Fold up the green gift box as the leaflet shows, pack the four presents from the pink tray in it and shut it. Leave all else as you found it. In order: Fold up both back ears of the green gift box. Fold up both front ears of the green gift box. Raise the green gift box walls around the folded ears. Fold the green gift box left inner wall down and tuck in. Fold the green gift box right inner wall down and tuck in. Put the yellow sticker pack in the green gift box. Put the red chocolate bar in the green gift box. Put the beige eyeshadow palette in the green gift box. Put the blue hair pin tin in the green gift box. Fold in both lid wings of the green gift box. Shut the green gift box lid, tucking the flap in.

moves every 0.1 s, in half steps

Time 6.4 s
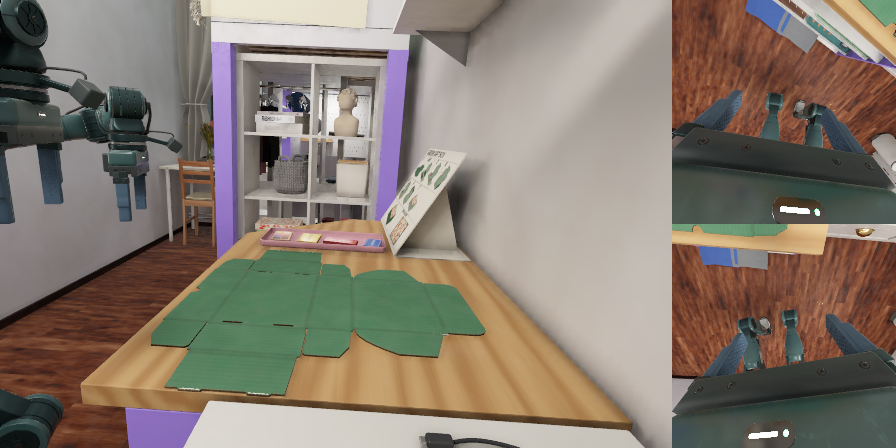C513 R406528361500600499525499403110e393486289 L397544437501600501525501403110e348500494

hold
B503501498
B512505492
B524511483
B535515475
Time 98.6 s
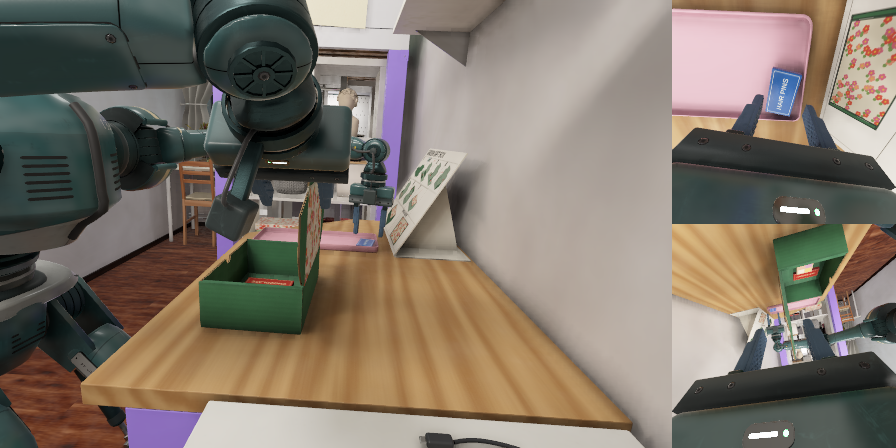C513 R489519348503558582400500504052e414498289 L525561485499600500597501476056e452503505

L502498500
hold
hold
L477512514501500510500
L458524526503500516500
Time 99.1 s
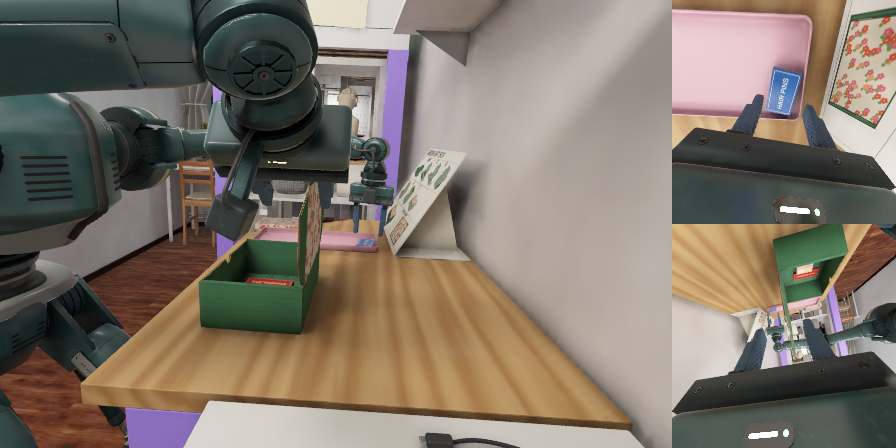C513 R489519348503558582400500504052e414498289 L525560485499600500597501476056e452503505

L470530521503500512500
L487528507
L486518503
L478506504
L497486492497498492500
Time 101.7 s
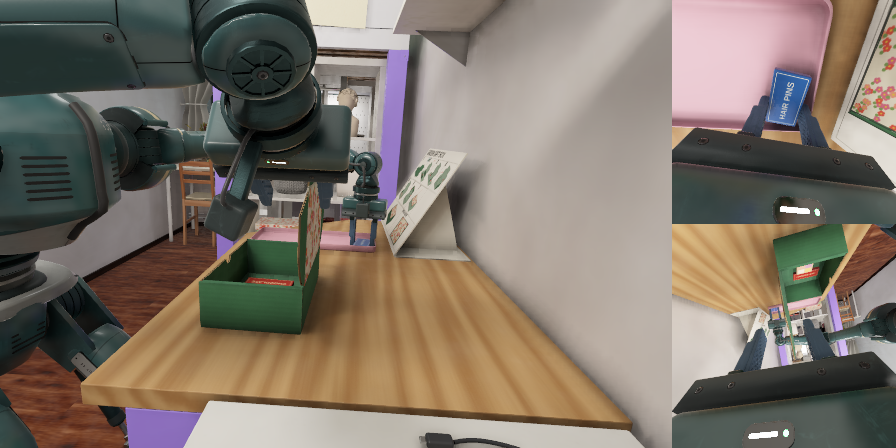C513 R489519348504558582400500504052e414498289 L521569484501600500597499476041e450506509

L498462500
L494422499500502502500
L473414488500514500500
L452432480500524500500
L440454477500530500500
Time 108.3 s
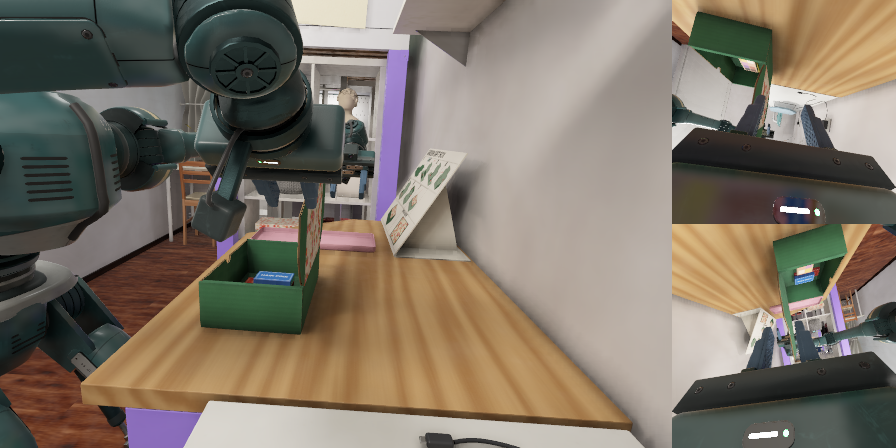C513 R488519347505558582400500506030e412498288 L508530446493558419600499491051e441505518

L512502497
L502500500
hold
hold
R502502540 L499502492500498500500
R503506580 L497502484
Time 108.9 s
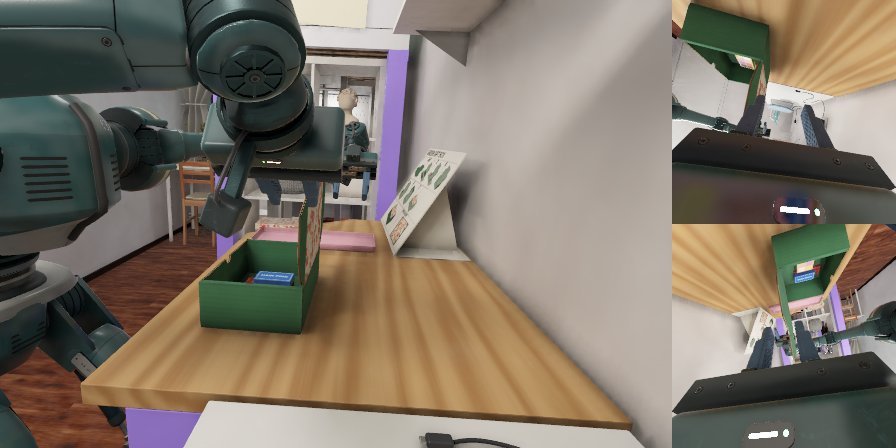C513 R488519353505558582400500506030e413498288 L509530445494557418600500493051e442505517

R504518584 L496504482
R504530570 L496502482500498500500
R503536560 L496502480
R503538556e517506514 L496502482500498500500
R505540558e518506516 L496504482
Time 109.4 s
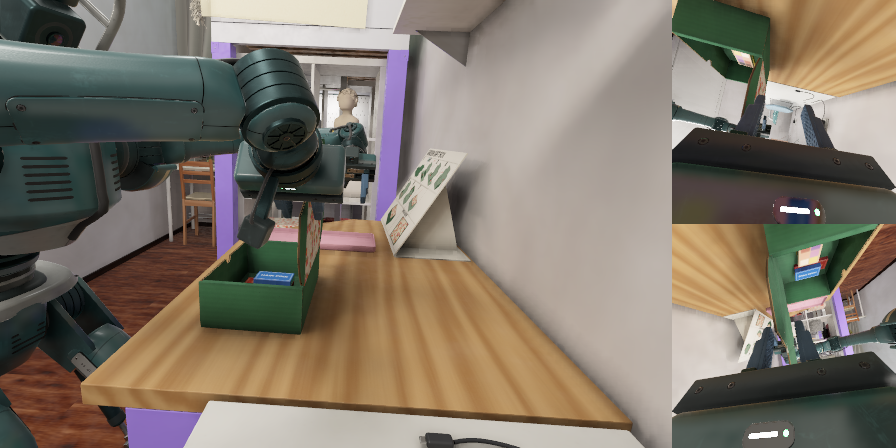C513 R489528372505558582400500506030e419500293 L508531440495557418600500494051e442505517

R505536554e520508518 L497504484
R503522532 L497502490
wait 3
R500500500
hold
R500500500500502502470
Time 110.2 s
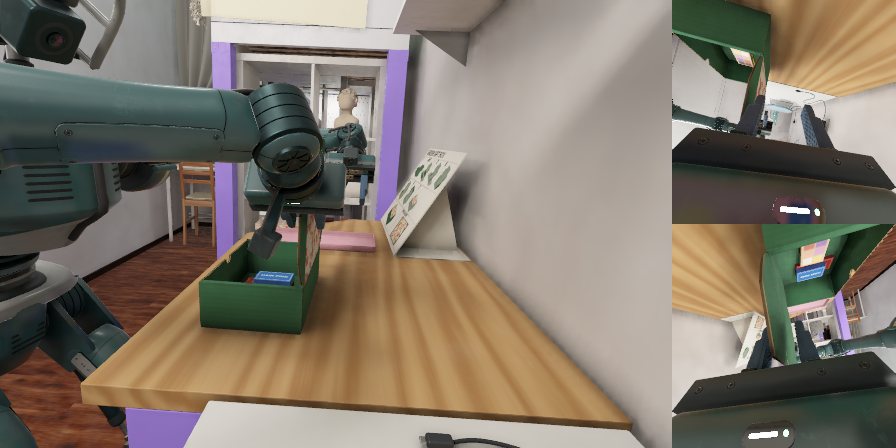C513 R490532378505557582400500506030e422501296 L507531438495557418600500494051e442506517

hold
R500500500500500500500
hold
hold
hold
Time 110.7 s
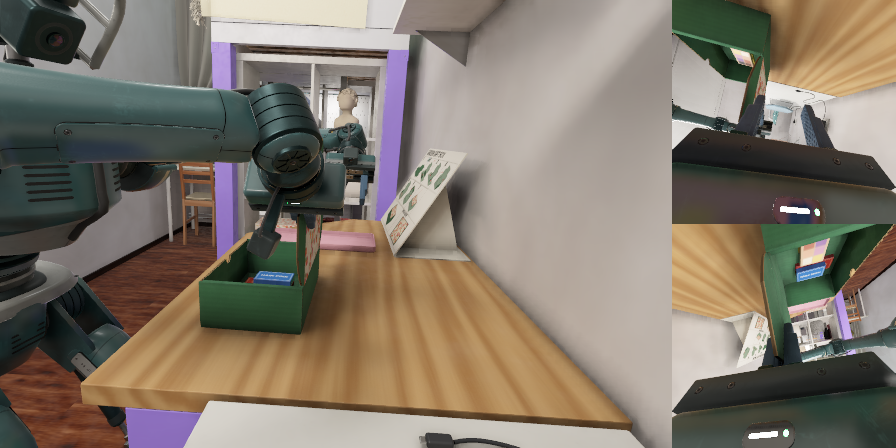C513 R490532378506557582400500507003e422501296 L507531438495557418600500494051e442506517

hold
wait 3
L486500499
L459500496e472496525
L445498487e465492529
L444498477e472498523
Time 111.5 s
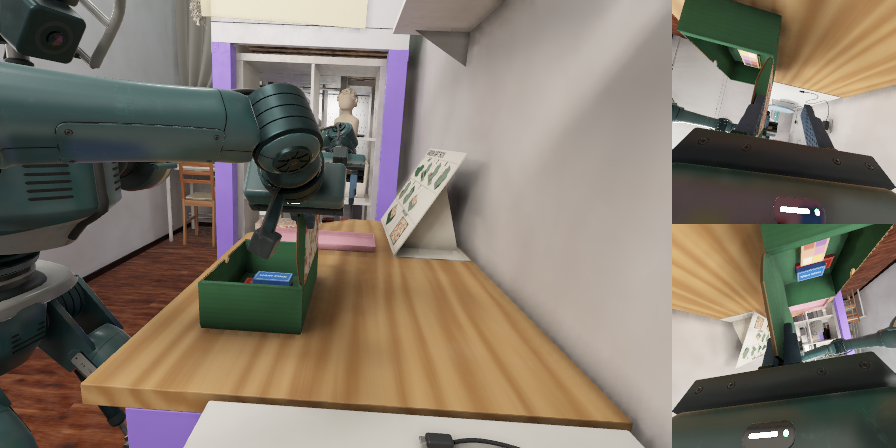C513 R489532378505557582400500506003e422501296 L500531437496557418600500495051e438505521

R502500500 L454500462500500500500
L465500447
L478500436
L494500434
L503500447
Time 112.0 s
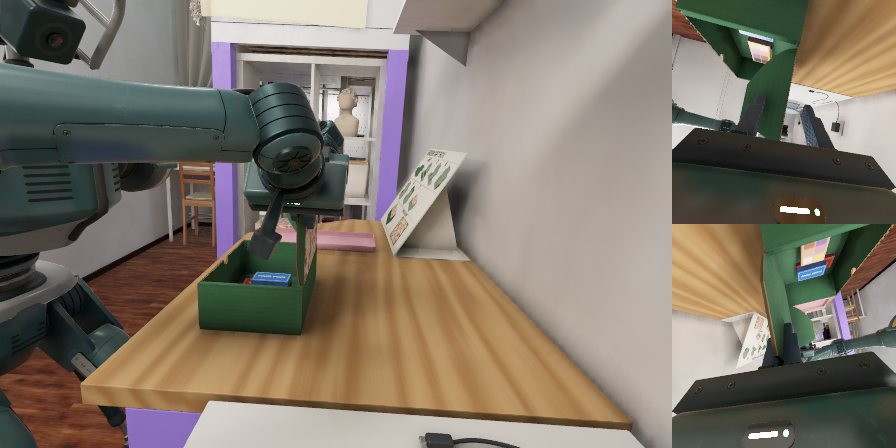C513 R490532377505557582400500506003e422501295 L492531425495558418600500494051e439504520

L504500474
hold
hold
L504500496500498500460
L505500489500500500460
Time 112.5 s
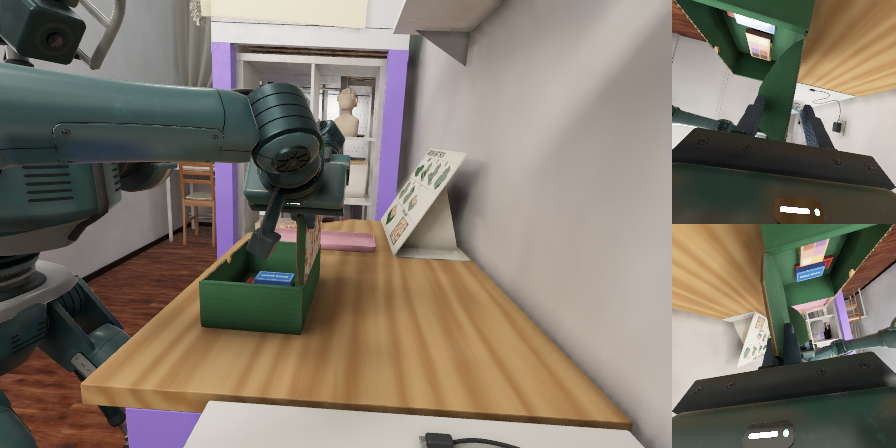C513 R490532377506557582400500507003e422501295 L492531420495557418600500494051e441504518

L507502487500500500460
L509502489500498500460
L505500493500498500466
hold
hold
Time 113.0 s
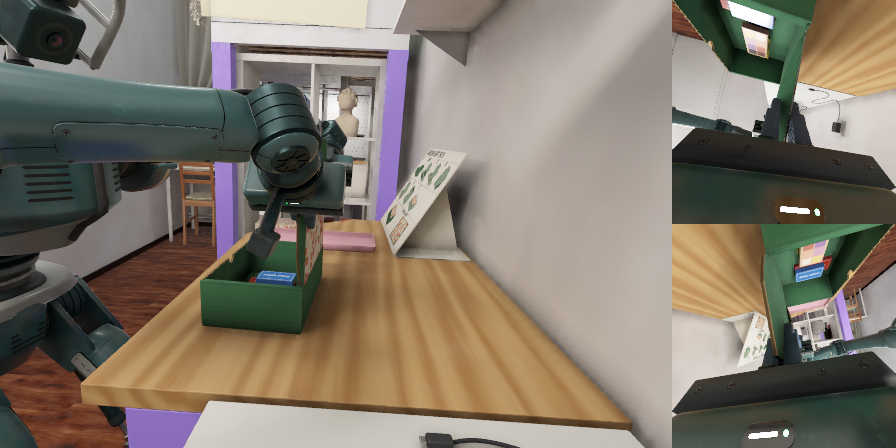C513 R490532378506557582400500507003e422501295 L494531418496557418600500495012e443504516

hold
L504500500
hold
R498500498500500500540
R497498492500500500540
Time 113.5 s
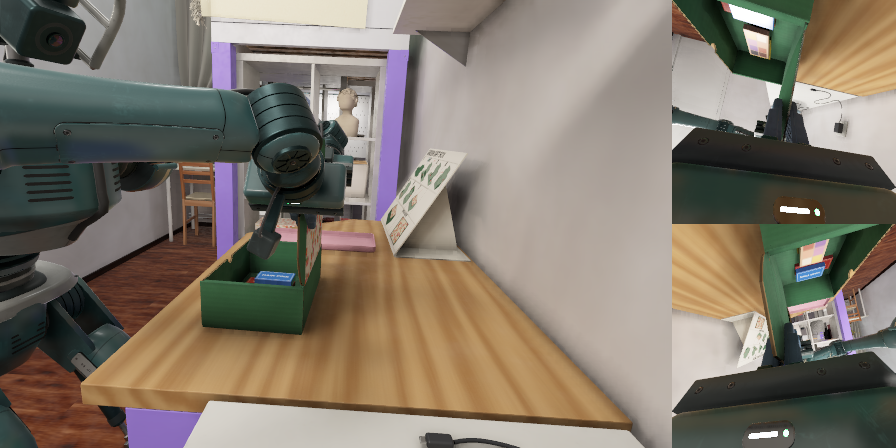C513 R490532377506557582400500507009e422501295 L494531418494557418600500493008e443504516

R500498478500500500540
R503500445500500500535
R506506413
R509508397 L500500500500500500500
R513508404
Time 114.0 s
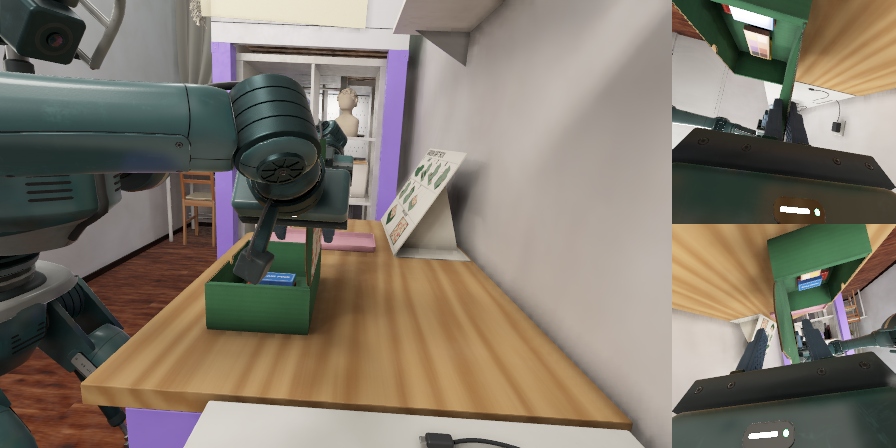C513 R491533360506557582400500507053e417503290 L494531418496557418600500495007e443504516

R539506442e520502516
R563502486
R547500528
R511500549
R474500541
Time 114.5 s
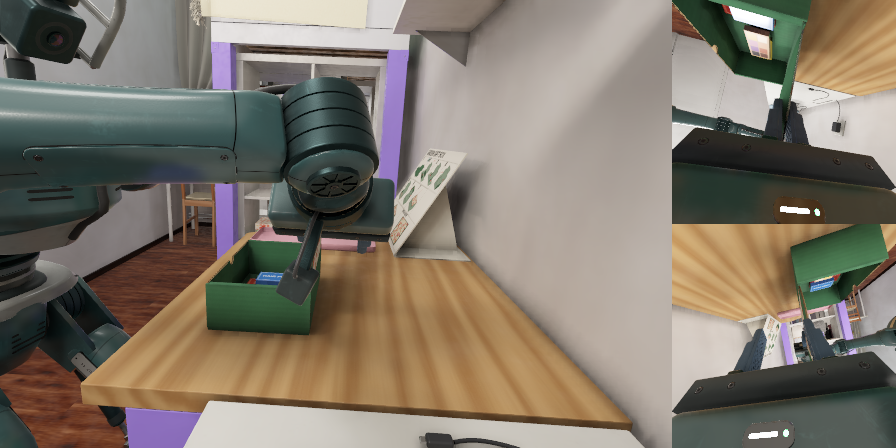C513 R500534357505558581400499507053e424504297 L494531418496557418600500495007e442504516

R449500531
R443500537
R450502547
R465502555e487490491
R479502560e505488506
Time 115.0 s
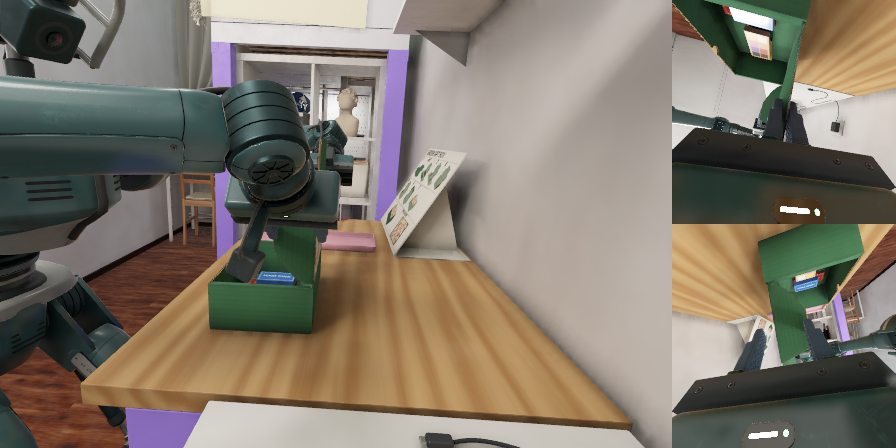C513 R488533365505558582400500507053e417503290 L494531419496558418600500495007e442504517

R496502565e522492520
R507502560e526494526
R504500542
hold
hold
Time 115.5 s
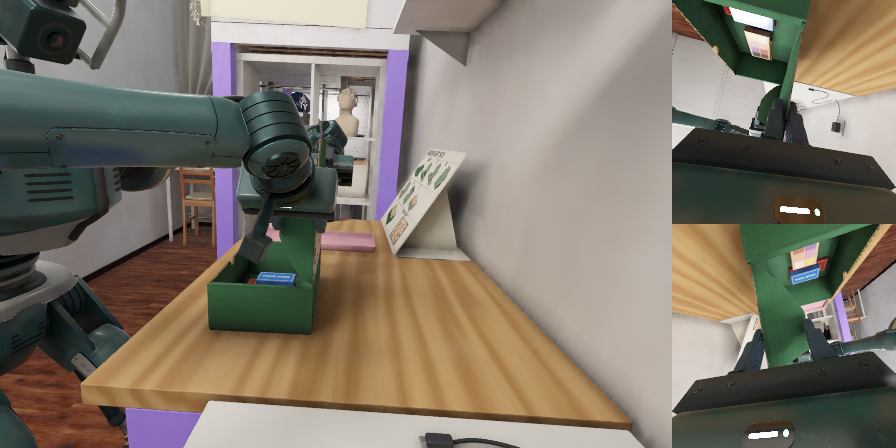C513 R487534379505558582400500507053e421501294 L494531418496557418600500495007e443504516

hold
R504500504500500500460
R507500509500500500460
R507500511500500500460
R507500513500500500461
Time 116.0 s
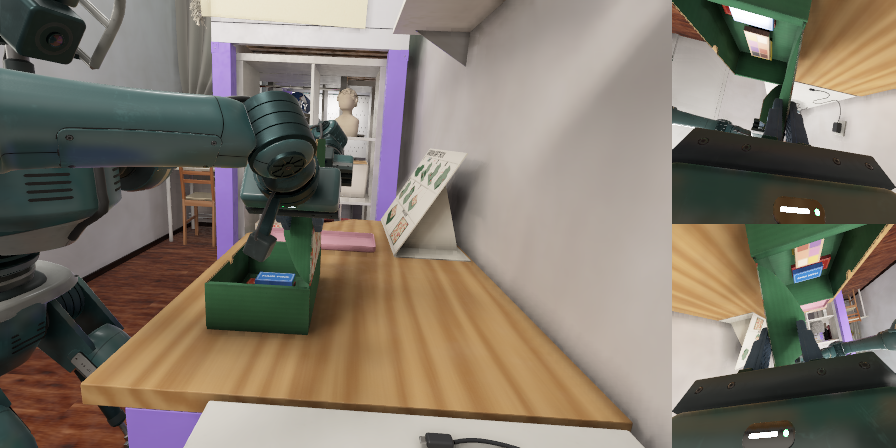C513 R489533380506558582400500507031e422501296 L494531418495558418600500494007e443504516

hold
hold
hold
hold
hold
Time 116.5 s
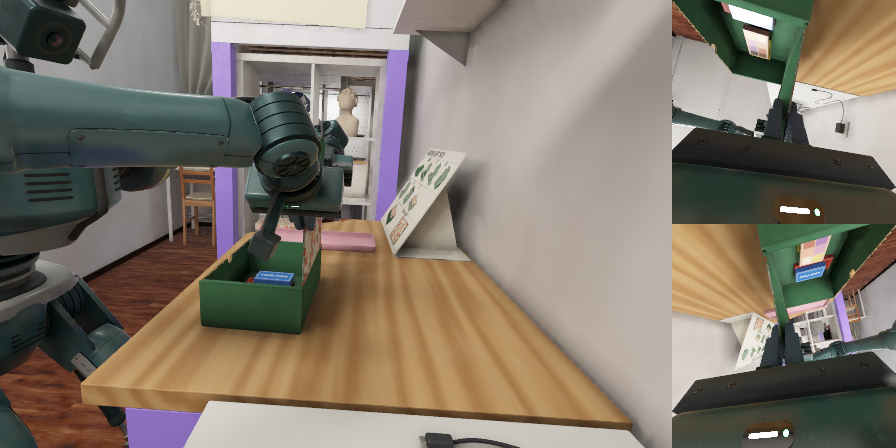C513 R489533381505558582400500507006e423501296 L493531418493558418600500492007e443504516

R499498494500500500540 L507496509500494500540
R499494484500500500540 L508492519500494500540
R501494468502502500540 L507494532500494500540
R502496458502502500536 L508498539500496500536
R501500448500500500500 L507500552
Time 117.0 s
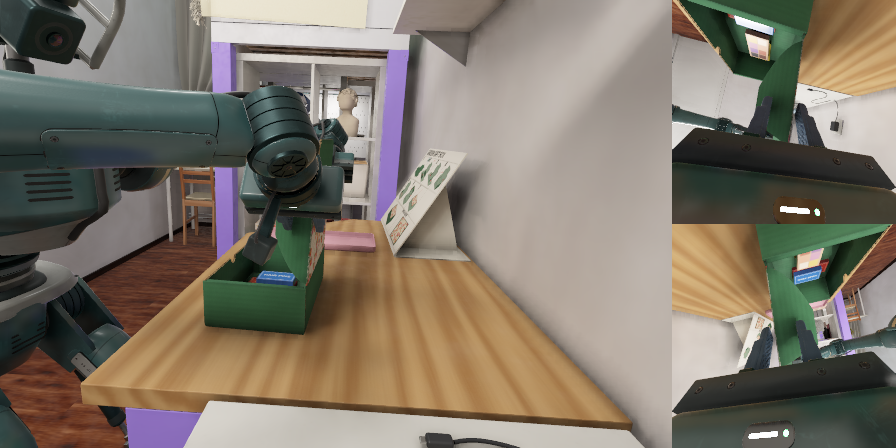C513 R489533376505557582400500507034e420502294 L494530423496558418600500494034e440504519

R499494444498500500500 L513502559e480502518
R497462466490500501500 L547510536e513500489
R499428494480500500500 L583522503500502500500e550498453
R501414510476500500500 L578538471502506502500
R499414514476500502500e514426541 L553546447504508502500
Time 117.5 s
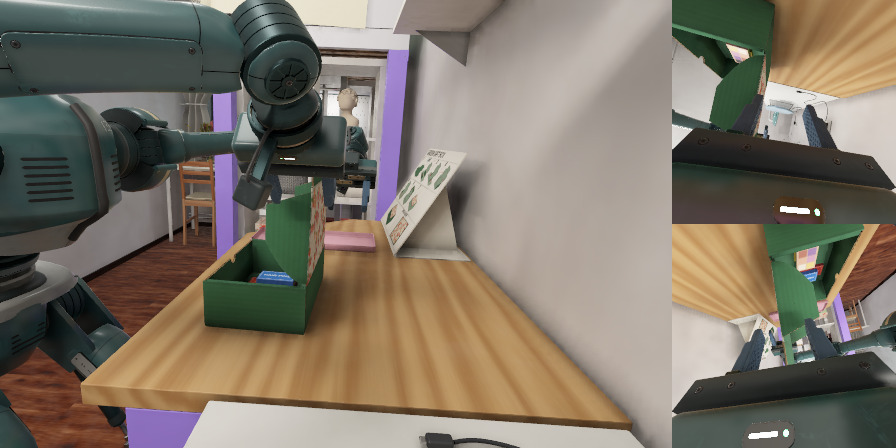C513 R489519368506567574400500507057e419493295 L509535429494558419600501493057e447505512

R499424532474500502500e519426555 L523552426506510501500
R503440554472500503500e524432570 L500560416506512503500
R505466572472500503500 L490562413508514503500
R503482582472500501500 L486558411508514501500
R504488586472500501500 L478554416506510501500
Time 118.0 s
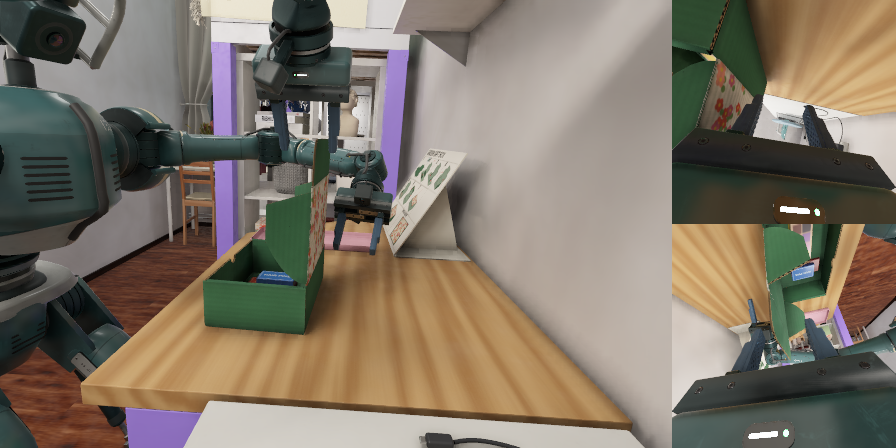C513 R490505383504584555400500507057e426475315 L510550407482563424598504481057e459509494

R504486588472500503500 L471548426504506502500
R504488586474500502500 L478530456502504500500
R505490578476500500500 L491512485
R503494550484500499500 L498502498500500500500
R502496518 L500500500
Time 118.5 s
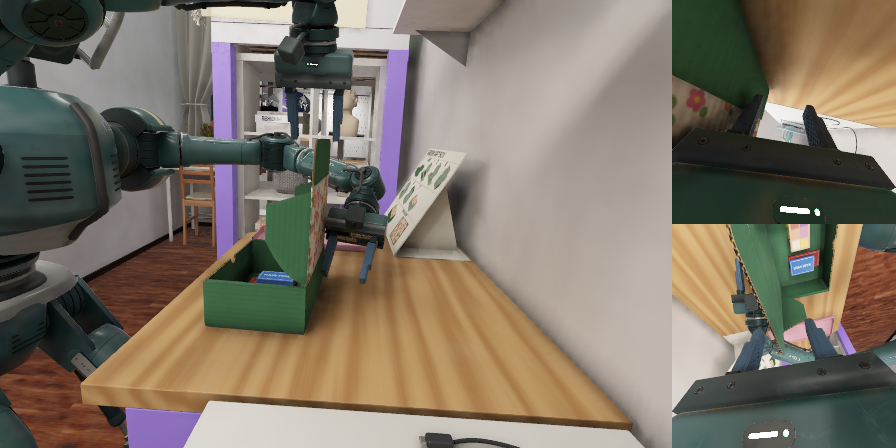C513 R491502403502594535400500507057e431470343 L506557396480564426597505477057e462512488

hold
hold
hold
hold
R512524499500502502460 L492500503500502500500
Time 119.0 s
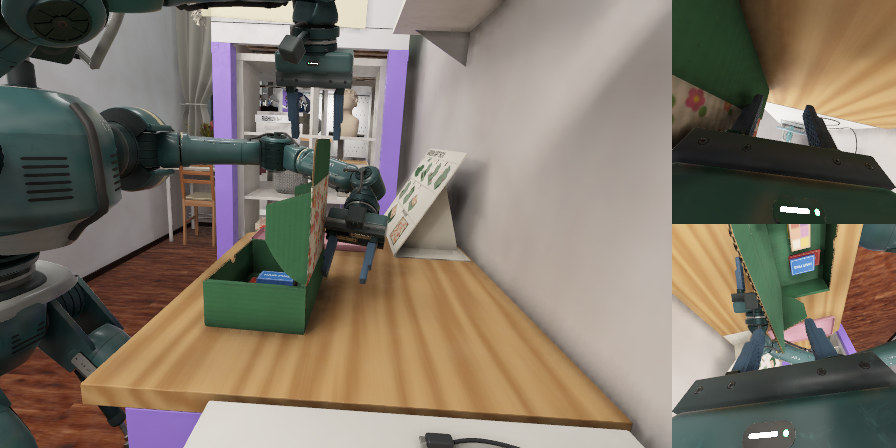C513 R491502404502594534400500507057e431470343 L506557396479564426597505477057e462512488

R524544500500504504460 L486500503500504500500
R518532502500504504460 L490500503
R506510499500502502460
R500500498500500500467
R500500500500500496500
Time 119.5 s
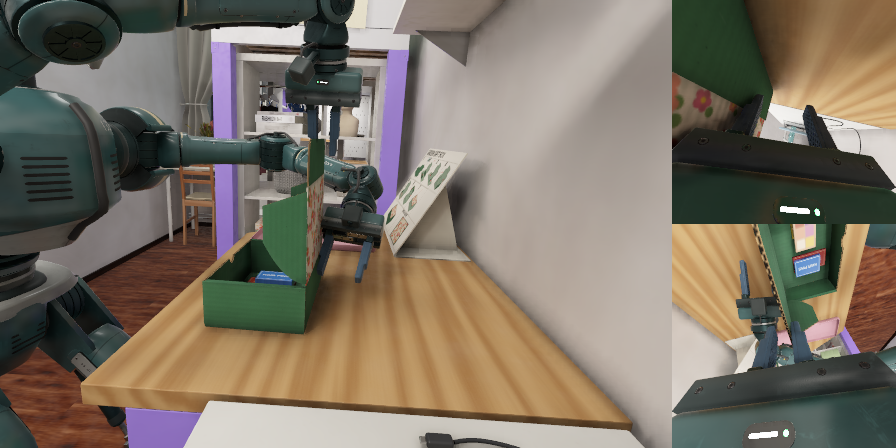C513 R495508404501594535400497509016e433473344 L504557397478564427597505476057e461512489

R496500500499500484500e481474472
R488502499497502470500
R486502499497502464500
R488504499497500464500
R490506499495500462500
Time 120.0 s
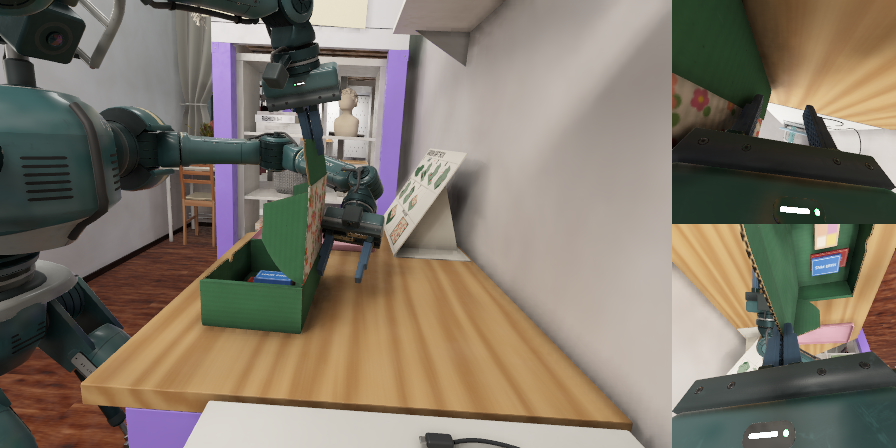C513 R492508404524591533403523509002e426465333 L504557397478564427597506476057e461512489

R488506499495502462500
R490508499495502462500
R492510497495502462500
R492512497495502462500
R493512495495502464500
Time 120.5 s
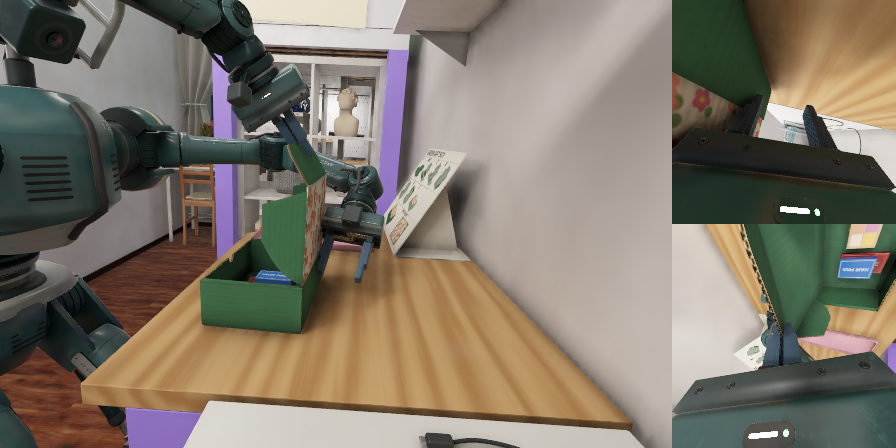C513 R488509405552580530415553508002e415455328 L504557397478564427597506476057e461512489

R493514495495502464500
R493516495495502464500e462466528
R493518493493504465500e480480522
R495520492493504467500e497494514
R497520492495504466500
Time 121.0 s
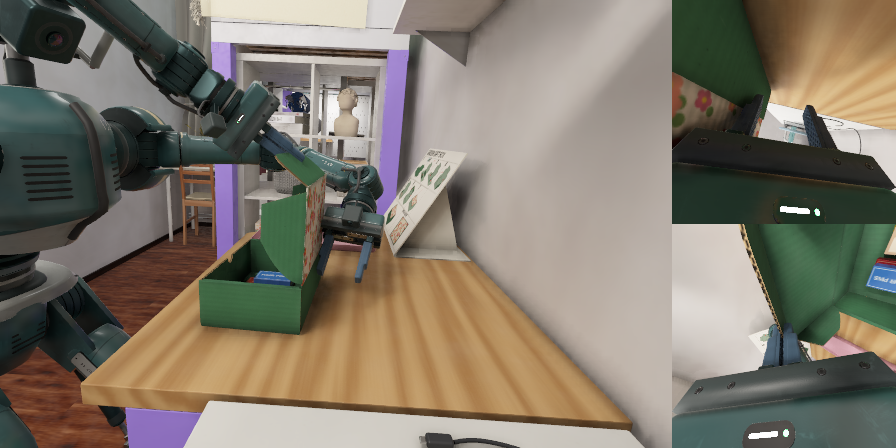C513 R485512405579554528442582505002e407448332 L504557397478564427597506476057e461512489

R499522494495504466500
R499522494493504467500
R500522496493502467500
R502522496495502466500
R504522496495502466500e539526535
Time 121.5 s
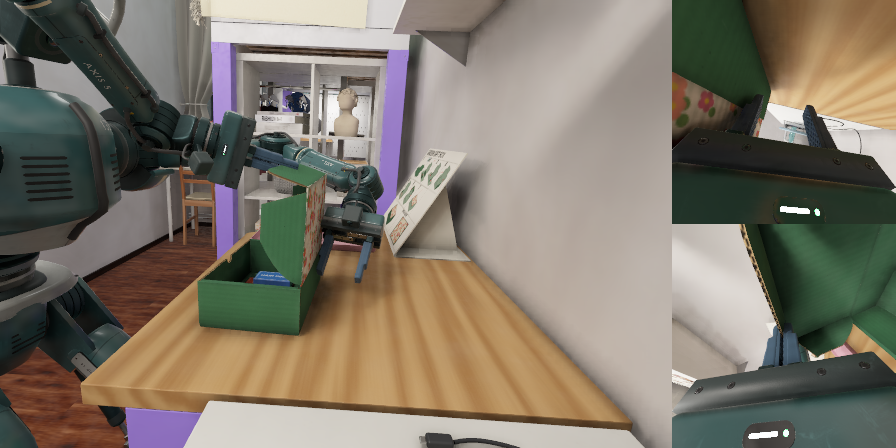C513 R483515405594523527475597503002e416454335 L504557397478564427597506475057e461512489

R504522496495502468500e536524543
R502520496495504470500e520512564
R504516496497504484500e505500556
R504510496498504498500e498496524
hold
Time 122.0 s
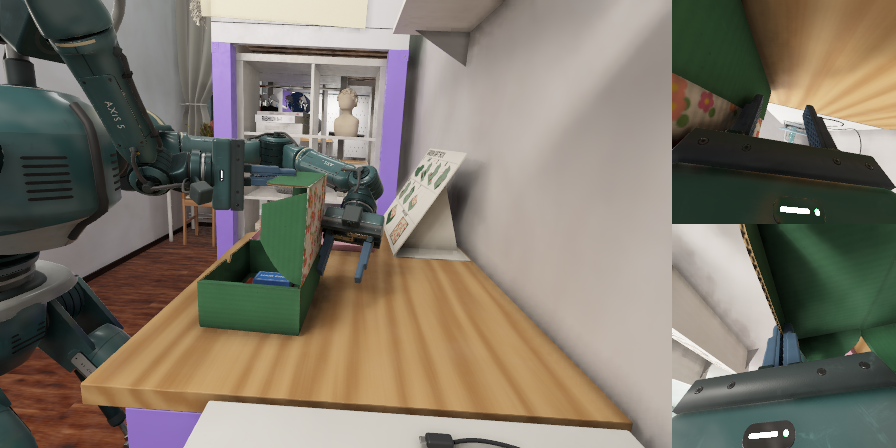C513 R483517405596502527498600501002e420456346 L504557397478564427597506475057e461512489

hold
R487524493500504518540
R469540489501504534540
R459550486502504540540
R461538489503502538536e480486474
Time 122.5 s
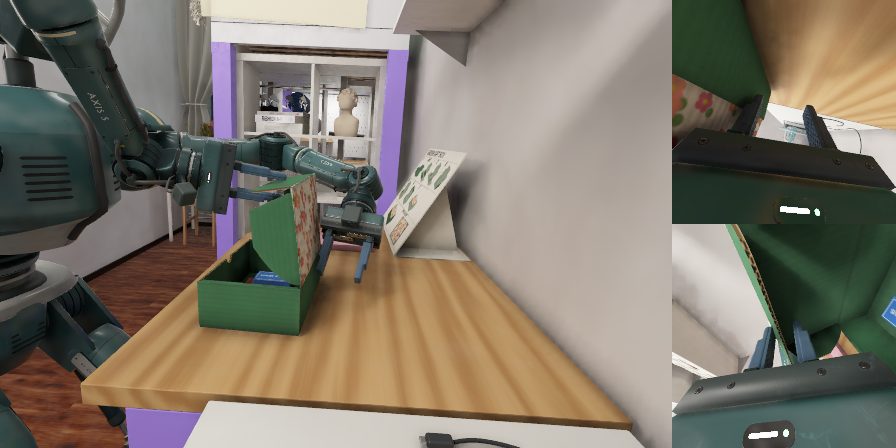C513 R477523404595519526480598502033e418455342 L503557397478564427597505476057e461512489

R469510495504500540500e459472466
R480478500505500538500e442464455
R484460501505500538500e441470449
R488452503505498536500e451480448
R510440503507496532500e469496447
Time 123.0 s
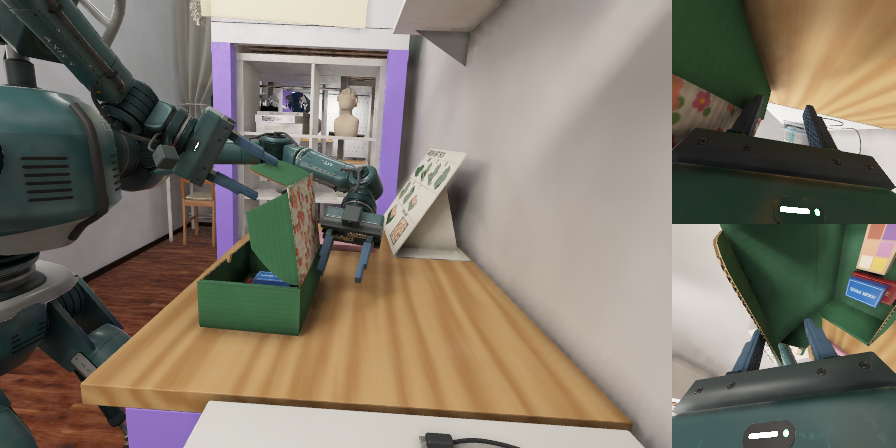C513 R471517403583549528448585505056e405447330 L504557397478564427597505476057e461512489

R536432501507496530500e482504459
R552426499507496528500e497508472
R556424499506496526500e518520478
R552446497507496530500e541534482
R546472496507496532500
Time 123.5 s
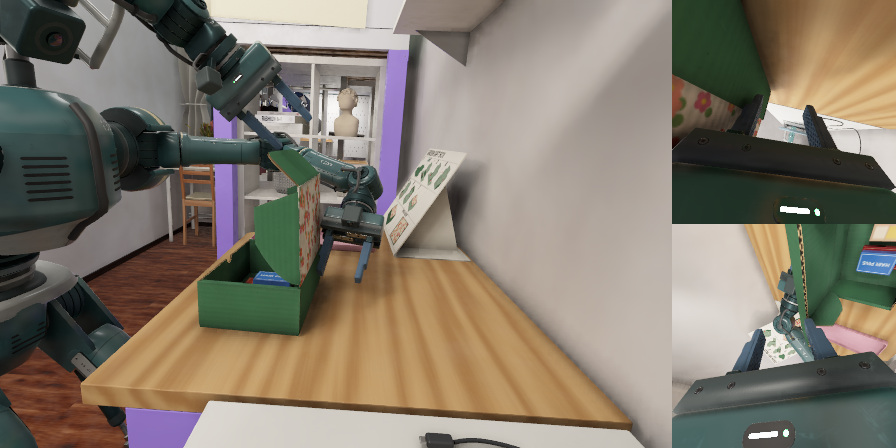C513 R484499402566568533426567508056e407452322 L504557397478564427597505476057e461512489

R540490498507494532500
R534504499507494532500
R528522499509496533500
R512538501509496533500
R474544502511496533500
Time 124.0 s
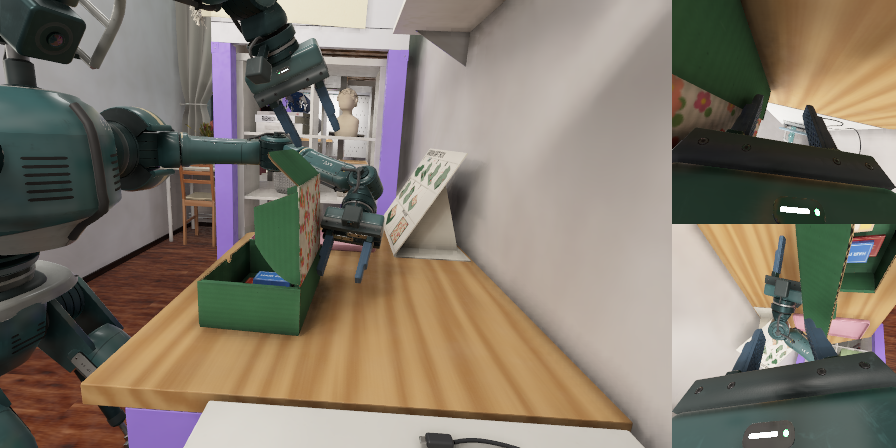C513 R492503401539582541409540508056e421464322 L504557397478564427597505476057e461512489

R436546506511498533500
R420550505511498531500e495514468 L496500500
R416560506511498533500e495516466 L494500501
R420566505511500531500 L494500501
R430568506511500527500 L496500500
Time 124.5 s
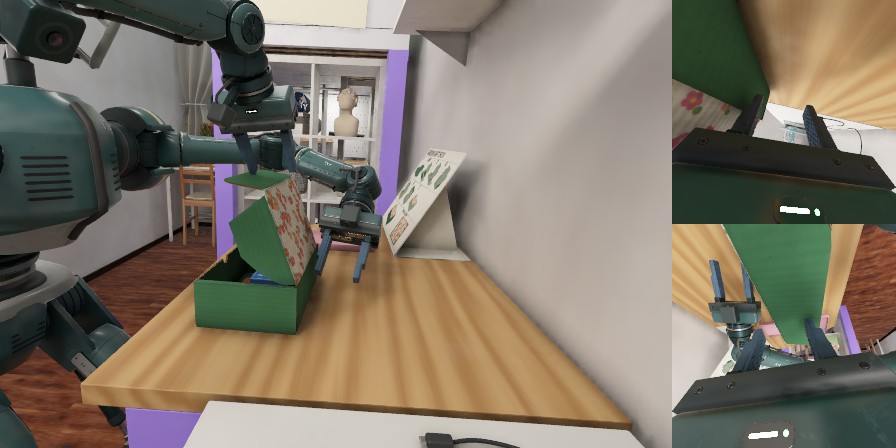C513 R474516403515585550401512510055e422470314 L503557397478564427597505476057e461511490

R450556505508498517500 L498500500
R472542503503498508500
R490532501497500492500
R502532500492500481500
R510532497489500473500
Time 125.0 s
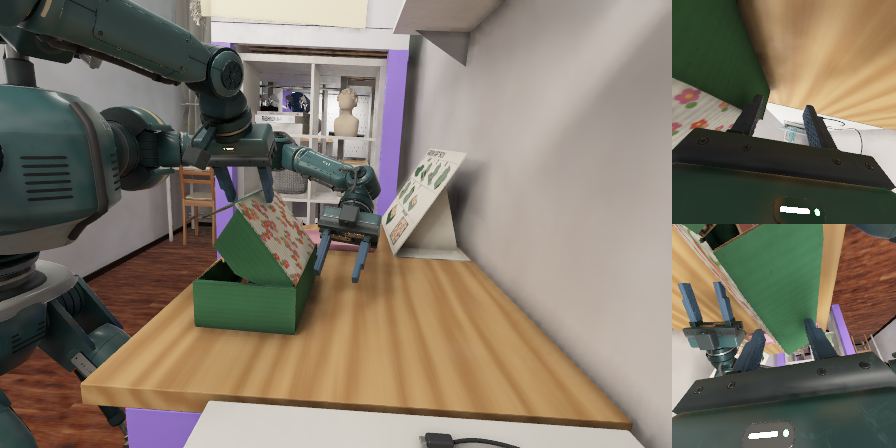C513 R465529404512584553401508509056e421472311 L502557397478564427597505476057e461511490

R514534497487502471500
R512536497488502477500
R510536499488502483500
R510536497489502489500
R510534497489504493500
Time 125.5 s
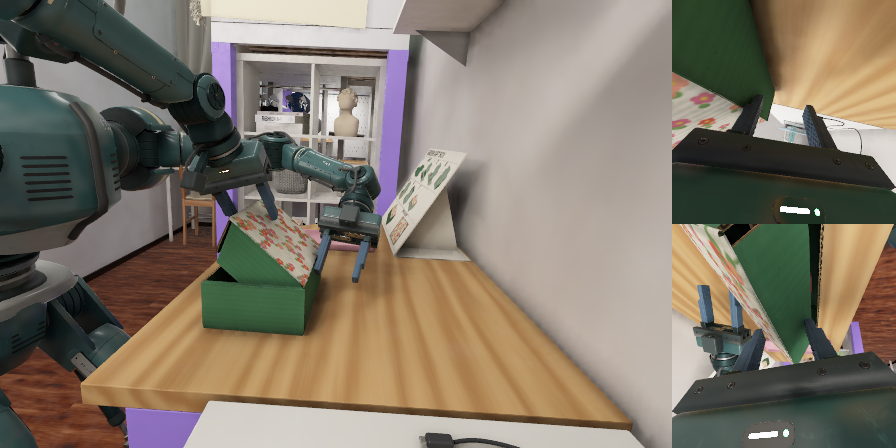C513 R467538404528585544404528509056e420466316 L502557397478564426597505476056e461511490

R508530497489504493500e499478534
R504526498489504489500
R504522498491504485500
R504522498491504485500
R504522498492504483500e488470545
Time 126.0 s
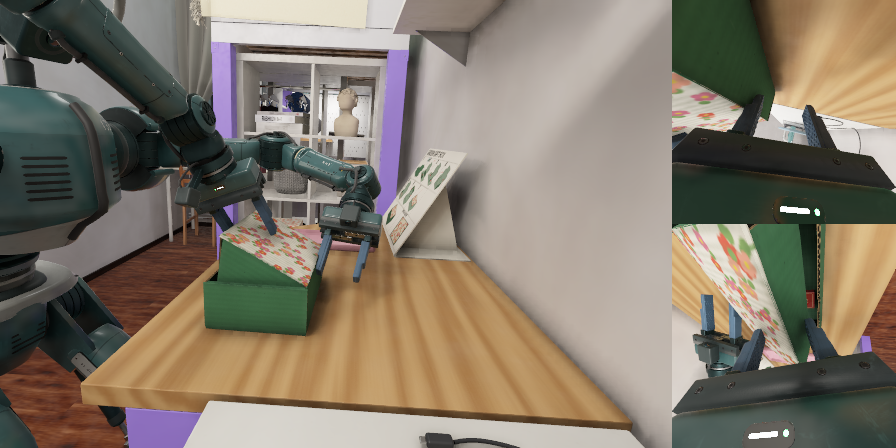C513 R467545404536586536407536509057e418459327 L503557397479564426597505476055e461511490

R500522498495502484500e491478537
R490520499496502502500e507502511
R482520500494504525500e523524490
R480520502491504535500e531536487
R480518504491504535500e533540493
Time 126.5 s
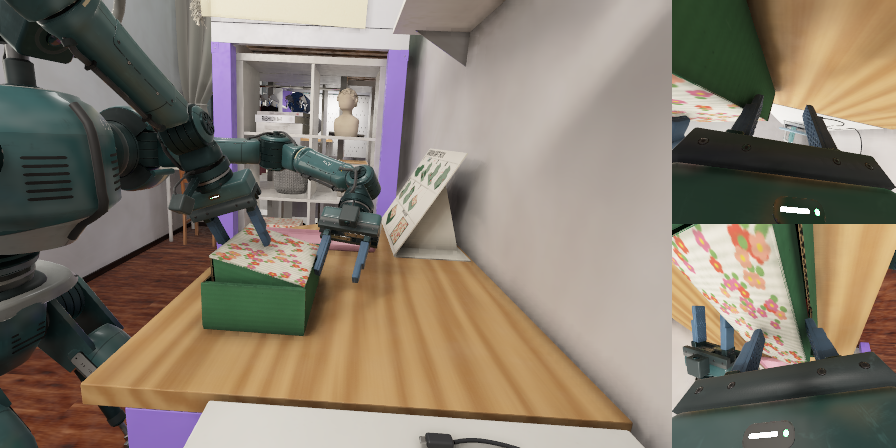C513 R463550404531590529405530509058e421460329 L502557397478564427597505476057e461511490

R482518504491502537500e536542497
R486518503491502537500
R488520503491500535500
R492518503495500533500
R494512503498500522500
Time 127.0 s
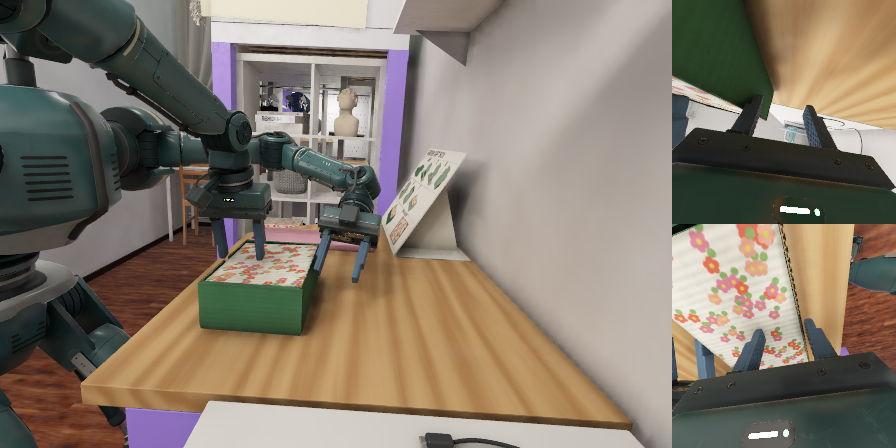C513 R460554404502598521400500510056e429471330 L502557397478564427597505476057e461511490

hold
R496512502
hold
R494508503500498502500 L504496504
R490486497503498492500 L520472522
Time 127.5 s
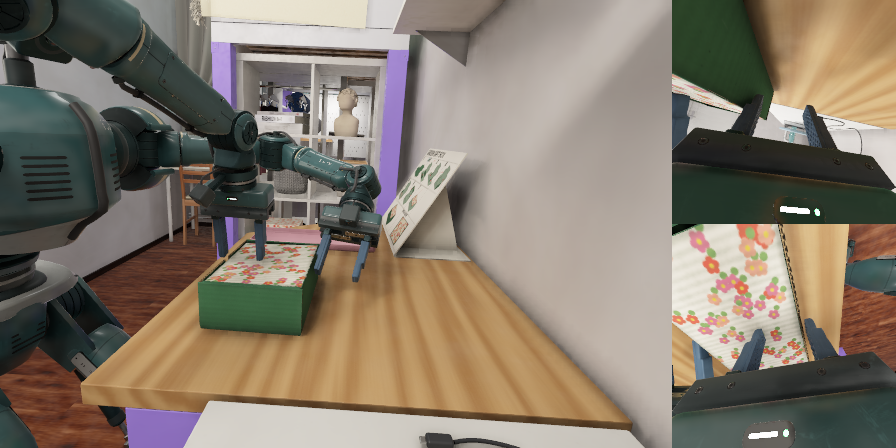C513 R460554404501598521400500509056e430471330 L503556397478564427597506475057e461511490

R483462489506500481500 L534444543
R485442471510500477500 L529428556
R488442453511498483500 L516428561502498498500
R492452436511498491500 L502440570504494498500e472466549
R495458426514498497500 L491452581504490498500e463468562
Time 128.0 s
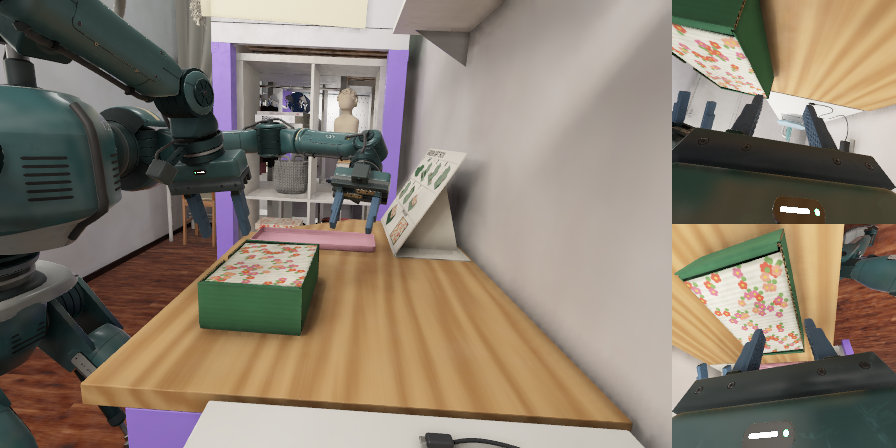C513 R457540392516594530401514509056e417464314 L508538415482566427598504479057e457504497

R497462424512498499500 L484464586506488495500
R497464424512498499500e442524419 L480470590508486495500
R495464426512498499500 L478474588508486495500
R498466432510498499500 L479476580506488495500
R498480456506498501500 L486484549504492498500
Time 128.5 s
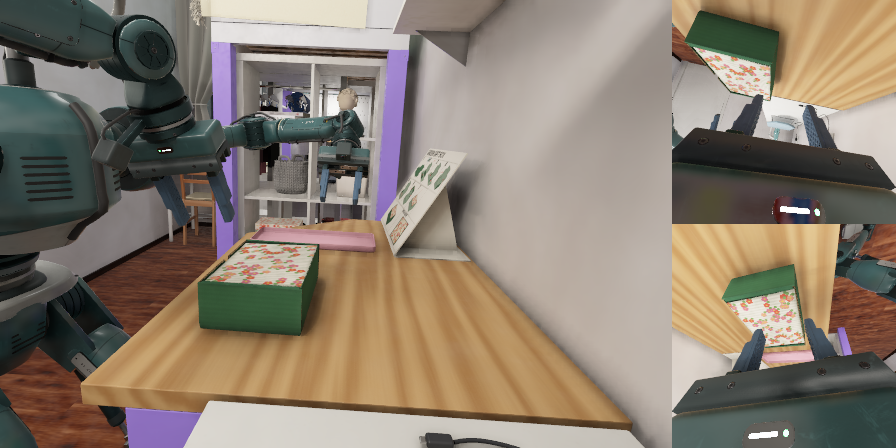C513 R456531372517590541401514509056e401472292 L502530438494570429600500492057e443500516

R501494484502500502500 L494494521
R502500498
hold
hold
hold
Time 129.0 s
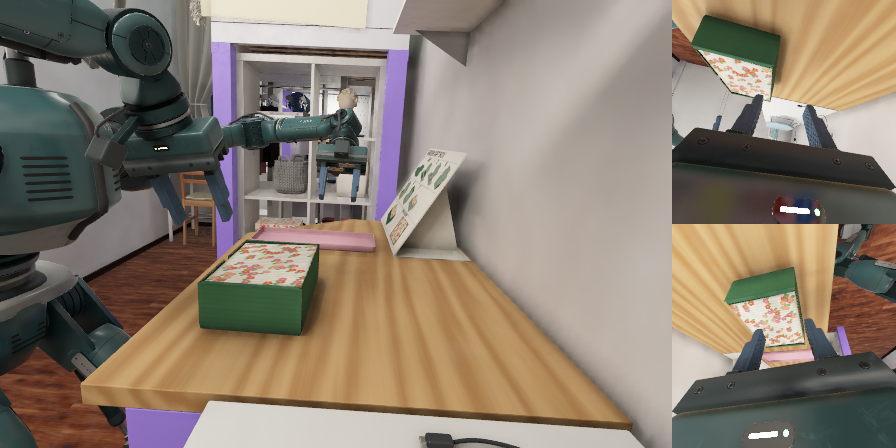C513 R456530371516590541401514509056e400473290 L502530439494571429600500492057e441500517

hold
hold
hold
hold
hold
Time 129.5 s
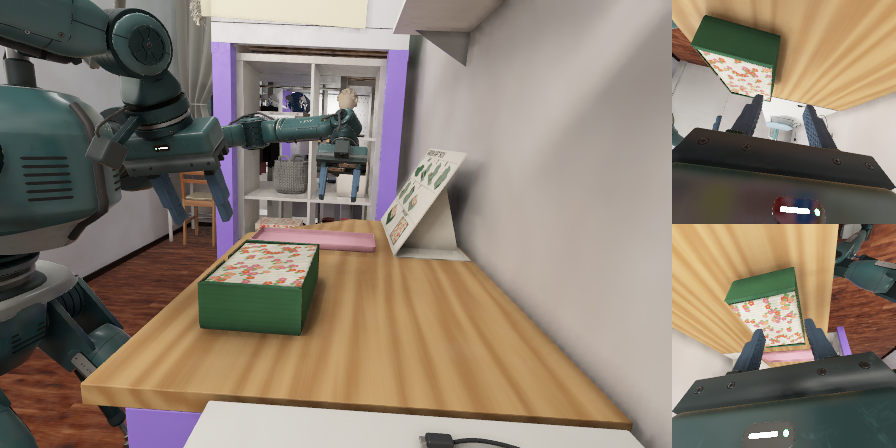C513 R456530371516590541401514509056e400473290 L502530439494571429600500492057e441500517

done
